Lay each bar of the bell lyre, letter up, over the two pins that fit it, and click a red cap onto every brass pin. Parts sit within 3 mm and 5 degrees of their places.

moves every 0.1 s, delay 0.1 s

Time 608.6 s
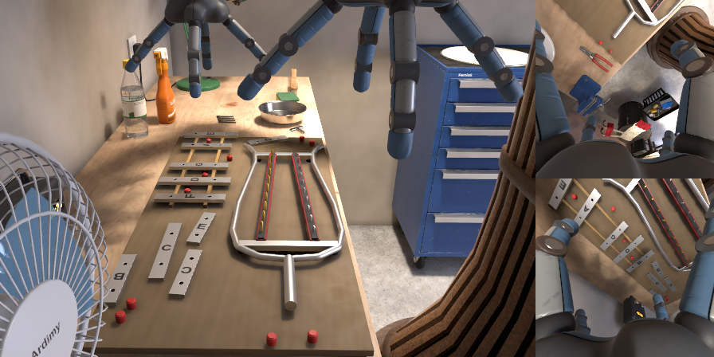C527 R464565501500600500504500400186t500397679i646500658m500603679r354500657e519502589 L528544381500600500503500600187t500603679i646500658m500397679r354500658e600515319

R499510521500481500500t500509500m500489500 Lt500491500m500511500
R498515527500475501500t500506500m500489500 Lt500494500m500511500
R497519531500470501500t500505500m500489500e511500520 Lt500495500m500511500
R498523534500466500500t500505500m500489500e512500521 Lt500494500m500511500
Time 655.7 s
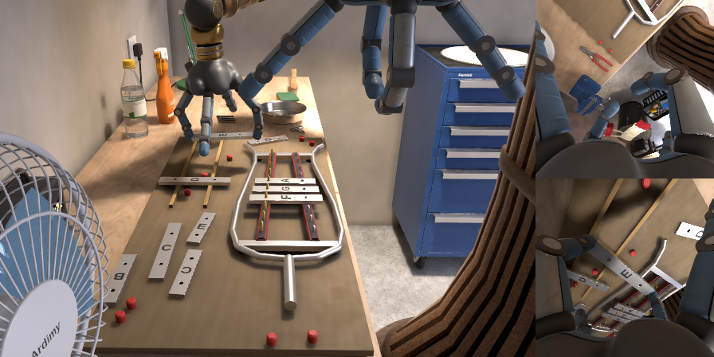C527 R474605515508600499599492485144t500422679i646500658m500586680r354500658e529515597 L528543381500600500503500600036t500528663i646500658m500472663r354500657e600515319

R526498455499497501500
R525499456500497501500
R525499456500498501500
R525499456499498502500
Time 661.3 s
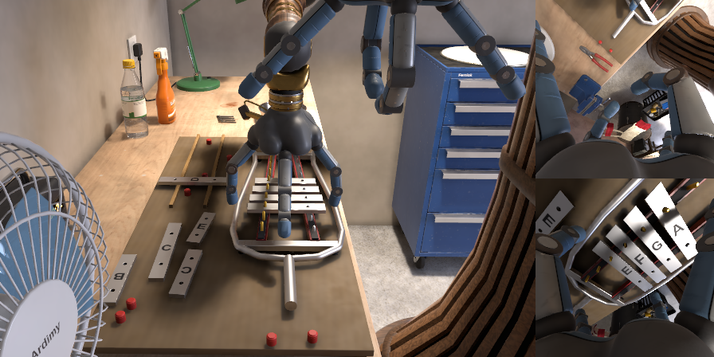C527 R504610453499600500600501497172t500404679i646500658m500596679r354500658e518523557 L528543381500600500503500600036t500528663i646500658m500472663r354500657e600515319

R470488525
R465492529
R463494531
R461496532501500500500
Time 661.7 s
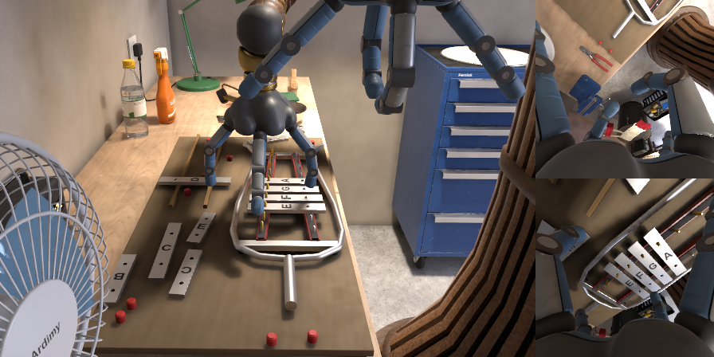C527 R490606464500600499600500497172t500404679i646500658m500596679r354500658e517519566 L528543381500600500503500600036t500528663i646500658m500472663r354500657e600515319

R461497531
R462498530
R463499530e498491509
R466501528e498492506
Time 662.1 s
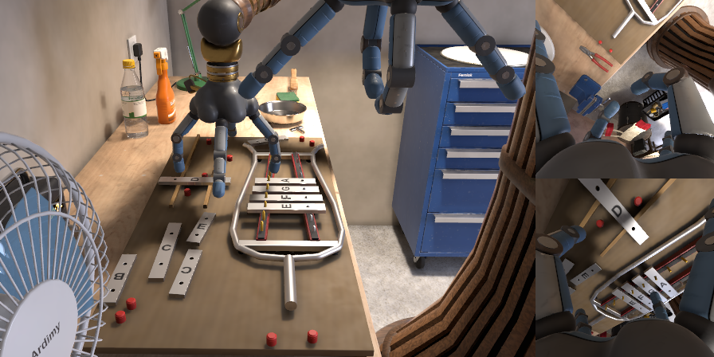C527 R473605478500600500600500497172t500404679i646500658m500596679r354500658e517515571 L528543381500600500503500600036t500528663i646500658m500472663r354500657e600515319

R471502525e499495503
R477503520
R482504516500499501500
R489505511
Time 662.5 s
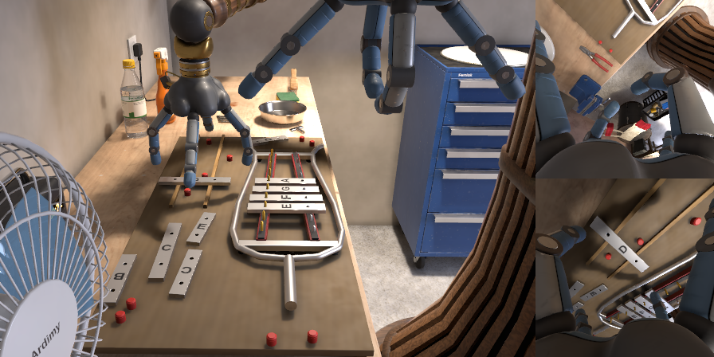C527 R461606488500600500600500497172t500404679i646500658m500596679r354500658e517514573 L528543381500600500503500600036t500528663i646500658m500472663r354500657e600515319

R494504506
R498502503
hold
R501500501
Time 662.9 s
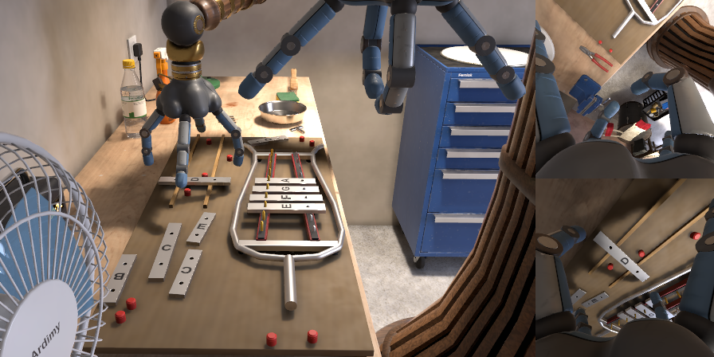C527 R458608490500600500600500498172t500404679i646500658m500596679r354500658e518514573 L528543381500600500503500600036t500528663i646500658m500472663r354500657e600515319

hold
R501500501
R501503501
R501507501
R501511501500501500500
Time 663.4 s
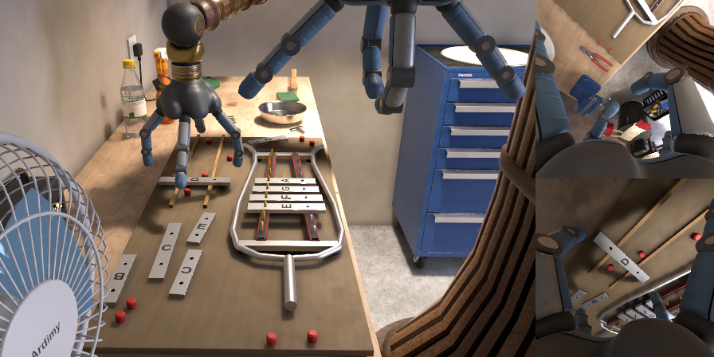C527 R458609490500600500600500498172t500404679i646500658m500596679r354500658e518515572 L528543381500600500503500600036t500528663i646500658m500472663r354500657e600515319

R501514501
R501515501
R501514501
R502512501
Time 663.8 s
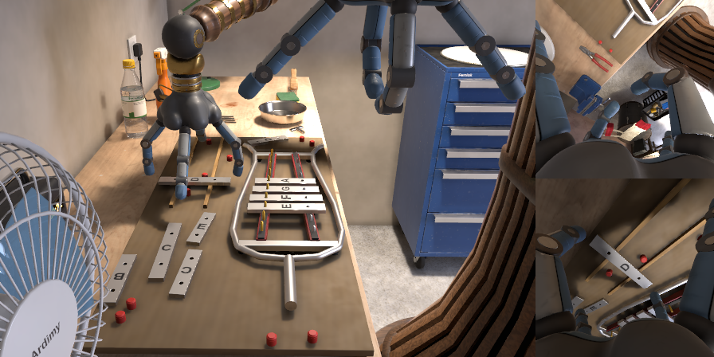C527 R458616490500600500600500497172t500404679i646500658m500596679r354500658e519519570 L528543381500600500503500600036t500528663i646500658m500472663r354500657e600515319

R501508501
R501504501
R501502501
hold
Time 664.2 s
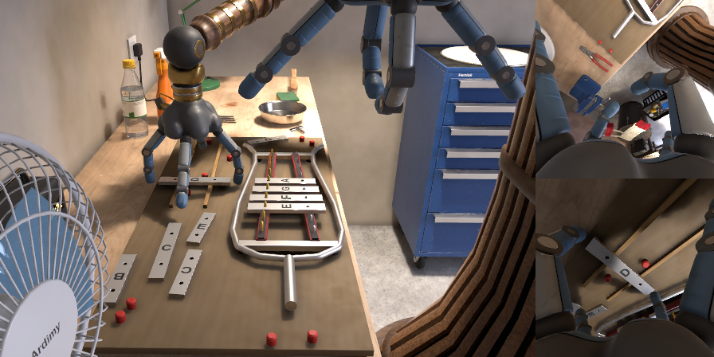C527 R458619490500600500600500497172t500404679i646500658m500596679r354500658e519520570 L528543381500600500503500600036t500528663i646500658m500472663r354500657e600515319

hold
hold
Rt500508500m500485502
hold
Rt500506500m500487501
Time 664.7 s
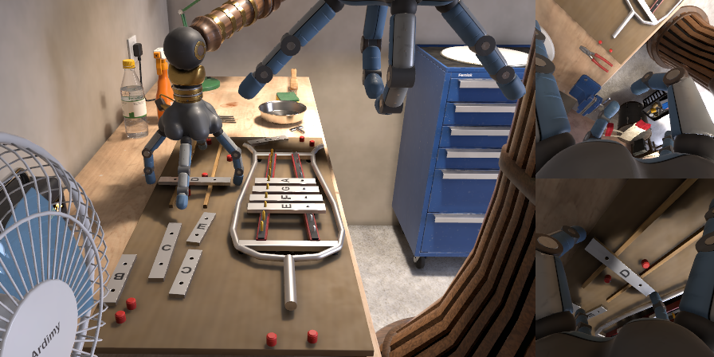C527 R458620490500600500600500497160t500409679i646500658m500589680r354500658e519520570 L528543381500600500503500600036t500528663i646500658m500472663r354500657e600515319

Rt500504500m500489500
Rt500510500m500487500
Rt500512500
Rt500515499
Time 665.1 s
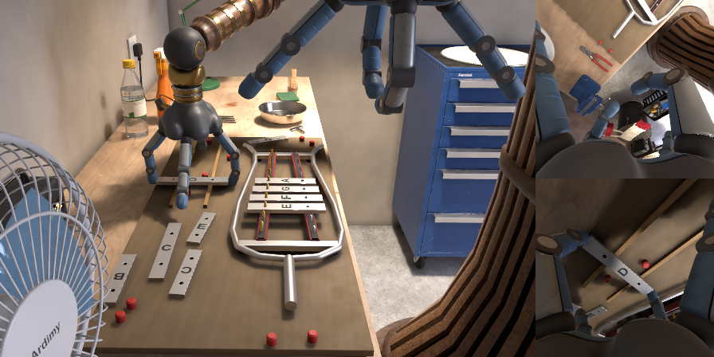C527 R458620490500600500600500497153t500411678i646500658m500584680r354500658e519520570 L528543381500600500503500600036t500528663i646500658m500472663r354500657e600515319

Rt500516500
Rt500515501
Rt500513503
hold
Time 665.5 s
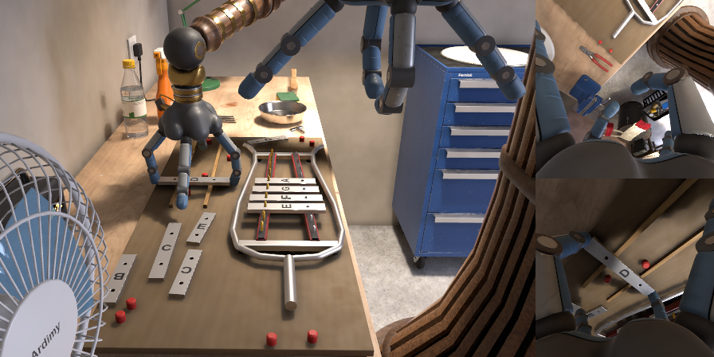C527 R458620490500600500600500497153t500415678i646500658m500588679r354500658e519520570 L528543381500600500503500600036t500528663i646500658m500472663r354500657e600515319

hold
R501495501
R502490500e496493499
R504483498
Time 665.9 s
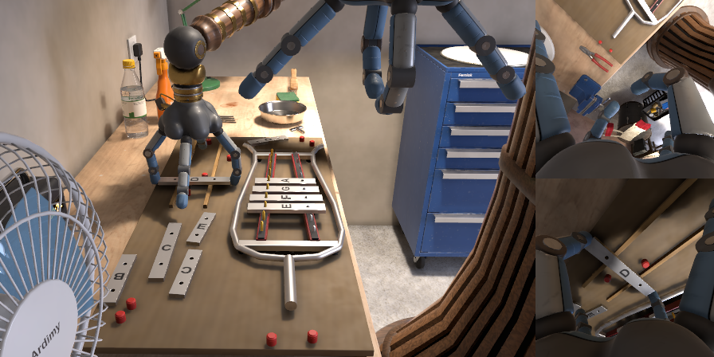C527 R458618490500600500600500497153t500415680i646500658m500588679r354500658e519519570 L528543381500600500503500600036t500528663i646500658m500472663r354500657e600515319

R508478494
R517477486
R525479478
R531484472
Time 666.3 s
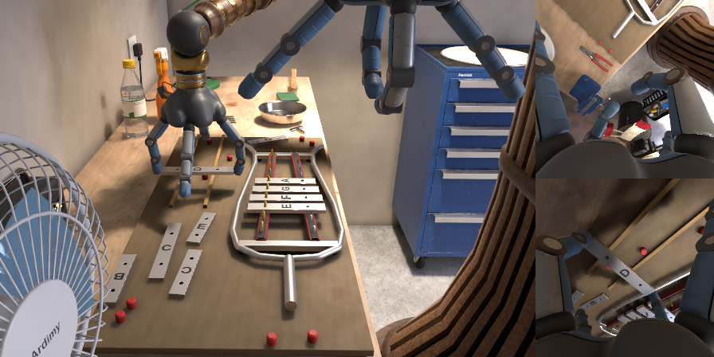C527 R463610485499600500600501497153t500415680i646500658m500588679r354500658e518516571 L528543381500600500503500600036t500528663i646500658m500472663r354500657e600515319

R535488468e496499485
R537491467e495500481
R537493467e496502480
R537496467
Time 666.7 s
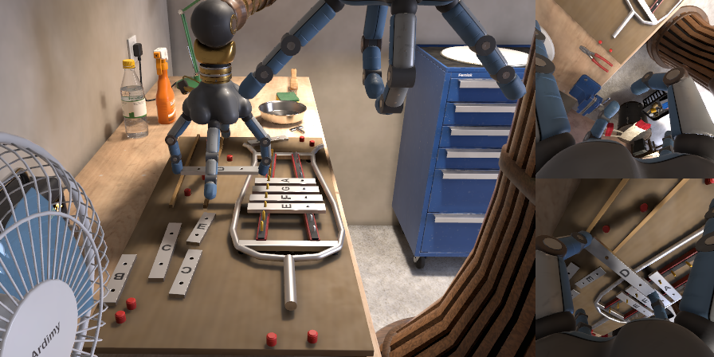C527 R477605470499600501600501497153t500415680i646500658m500588679r354500658e516516565 L528543381500600500503500600036t500528663i646500658m500472663r354500657e600515319

R537498467
R537499467
R536501468
R532503471
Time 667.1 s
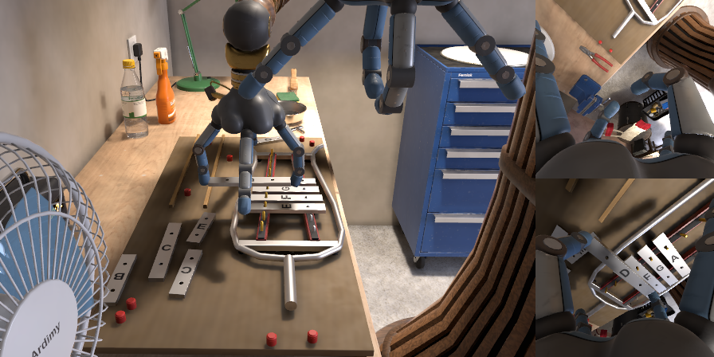C527 R493604455499600501600501497153t500415680i646500658m500588679r354500658e516520555 L528543381500600500503500600036t500528663i646500658m500472663r354500657e600515319

R528504475e500505476
R523505480e501504480
R518507485e502505484
R512507491
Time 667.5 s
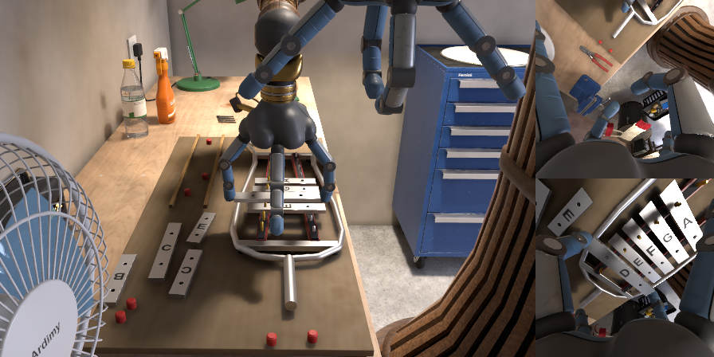C527 R504607444500600501600500497153t500415680i646500658m500588679r354500658e516522546 L528543381500600500503500600036t500528663i646500658m500472663r354500657e600515319

R507506496
R503503499
hold
hold
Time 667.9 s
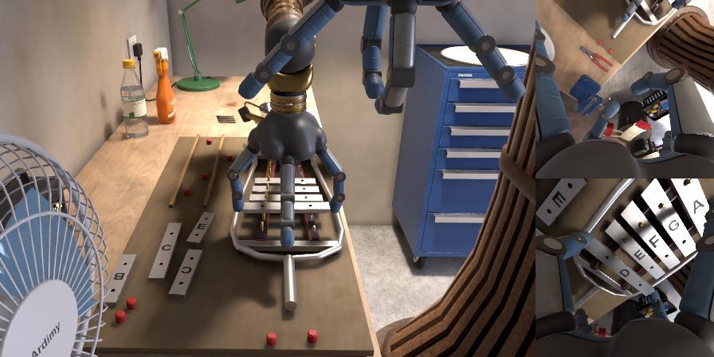C527 R506609442500600500600500497153t500415680i646500658m500588679r354500658e517523545 L528543381500600500503500600036t500528663i646500658m500472663r354500657e600515319

hold
R502498501
R503499502499499501500
R503501502
R502503502
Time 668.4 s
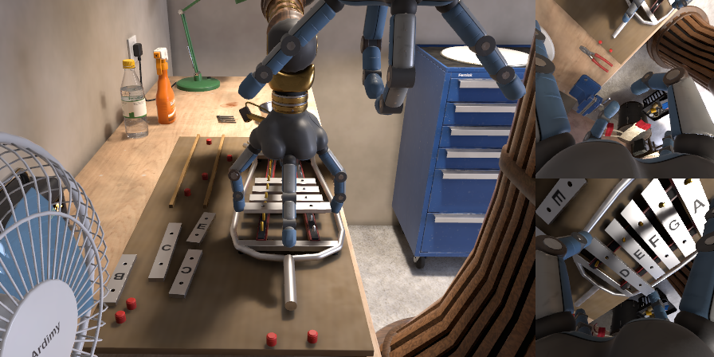C527 R507610442499600500600501498153t500415680i646500658m500588679r354500658e517523546 L528543381500600500503500600036t500528663i646500658m500472663r354500657e600515319

R501505501
R501506501
R501506501
R501506501
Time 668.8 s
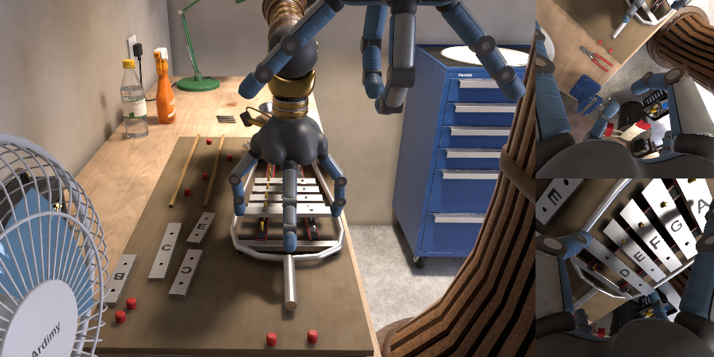C527 R507612442499600500600501498153t500415680i646500658m500588679r354500658e518525545 L528543381500600500503500600036t500528663i646500658m500472663r354500657e600515319

R501505501
R501504501
R501502501
R501501501
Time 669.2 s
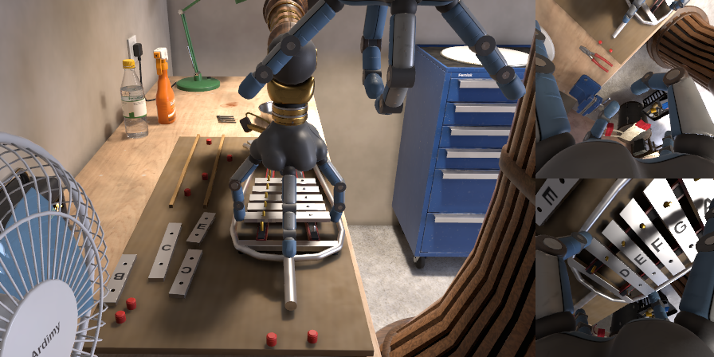C527 R507615442499600500600501498153t500415680i646500658m500588679r354500658e518526545 L528543381500600500503500600036t500528663i646500658m500472663r354500657e600515319

R501500501
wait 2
Rt500499500m500492501
Rt500499500m500500501
Rm500501500
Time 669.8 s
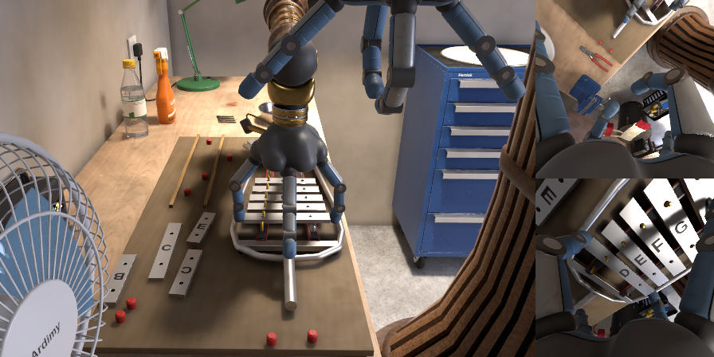C527 R507615442499600500600501498156t500413680i646500658m500589680r354500658e518526545 L528543381500600500503500600036t500528663i646500658m500472663r354500657e600515319

Rt500500501m500502500
R501498501t500499500m500502500
R501496501t500498500m500503500
R501491501t500492499m500506500
R501485501m500505499
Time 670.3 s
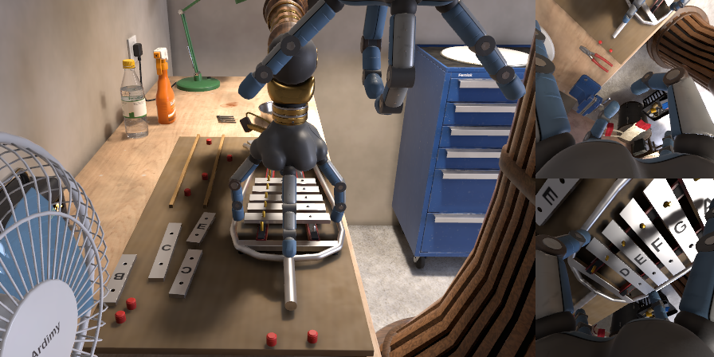C527 R507613442499600500600501498164t500409680i646500658m500593680r354500658e518525545 L528543381500600500503500600036t500528663i646500658m500472663r354500657e600515319

R501477503t500495499
R501469505500501500500t500498499
R498461512500502500500e491481511
R496456519500503500500
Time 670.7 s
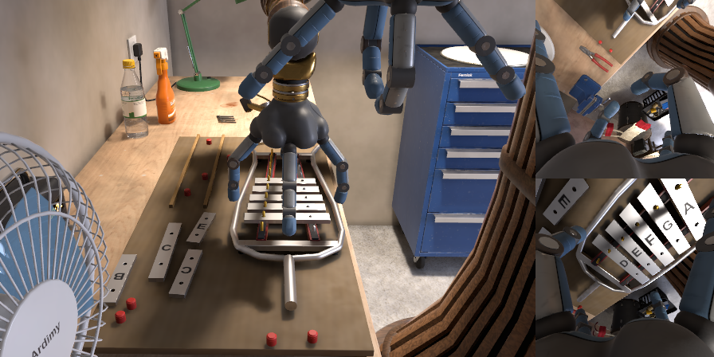C527 R506600445498600499600502496172t500404679i646500658m500596679r354500658e515520549 L528543381500600500503500600036t500528663i646500658m500472663r354500657e600515319

R494455527500504500500
R492457533500505499500
R490462539501505499500
R490466542501506499500
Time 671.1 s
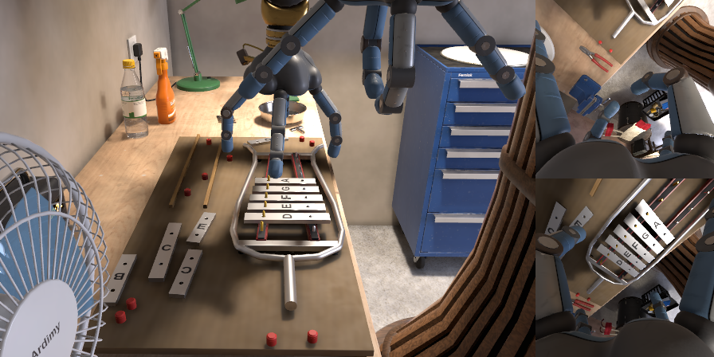C527 R503582458498600499599502489172t500404679i646500658m500596679r354500658e514512563 L528543381500600500503500600036t500528663i646500658m500472663r354500657e600515319

R489470545501507499500e503484538
R488473547500507499500e506484540
R488475549500507500500
R488478550501508500500
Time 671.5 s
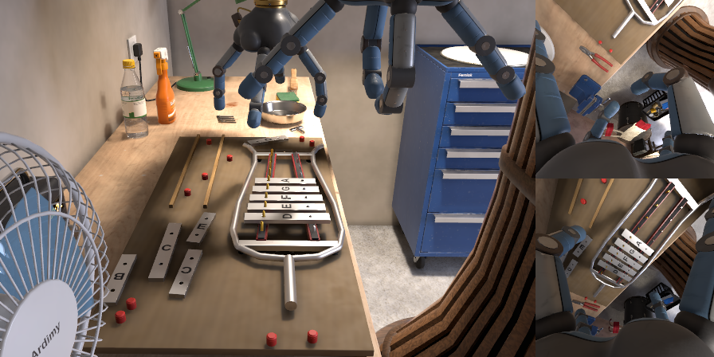C527 R497570478498600499598502479172t500404679i646500658m500596679r354500658e517506582 L528543381500600500503500600036t500528663i646500658m500472663r354500657e600515319

R487480550501508499500
R486481550501508499500
R487483552501507499500
R487485552500507500500e519489537
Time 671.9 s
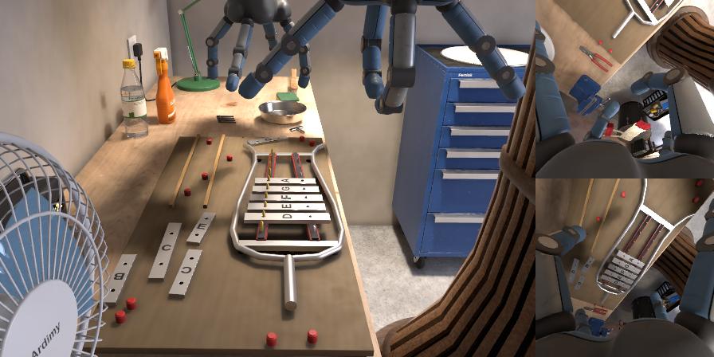C527 R492562500499600500595501468172t500404679i646500658m500596679r354500658e525503599 L528543381500600500503500600036t500528663i646500658m500472663r354500657e600515319

R487486552500508500500
R487487552501508500500
R486489552501508500500
R486489552500508500500
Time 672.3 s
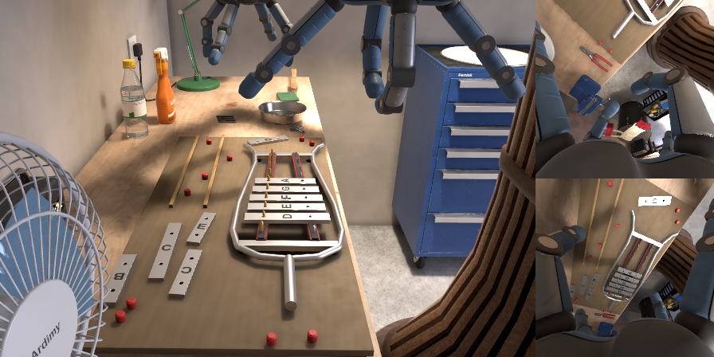C527 R485556523499600499590501456172t500404679i646500658m500596679r354500658e535499614 L528543381500600500503500600036t500528663i646500658m500472663r354500657e600515319

R487490553500508500500e522492526
R487491553501508500500e521490524
R486492553501508500500e520492521
R486492553500509500500e520493519
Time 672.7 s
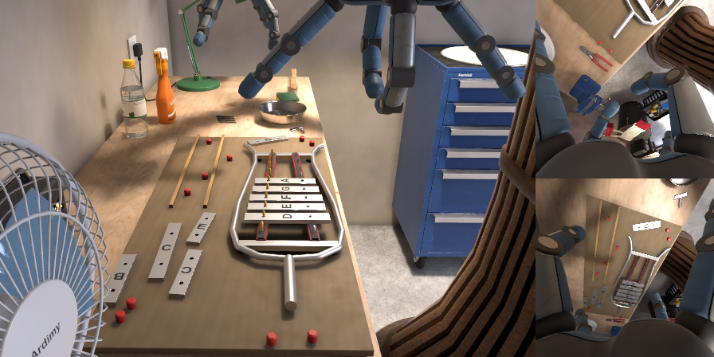C527 R479553546499600500584501446172t500404679i646500658m500596679r354500658e546496626 L528543381500600500503500600036t500528663i646500658m500472663r354500657e600515319

R487493553500509500500
R487494553501508500500
R487495552501508500500
R486494552501508500500e514493512
